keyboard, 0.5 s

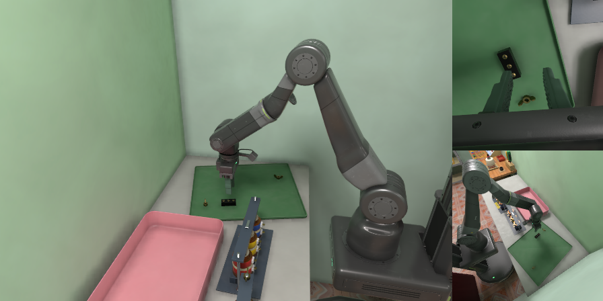R -2 686 982, 1 100 -1, -24 -1 -97, 37. Base. Camera 795, -1 48 88, 100 3 0

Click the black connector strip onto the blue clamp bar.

> a6 f57 w33 q12
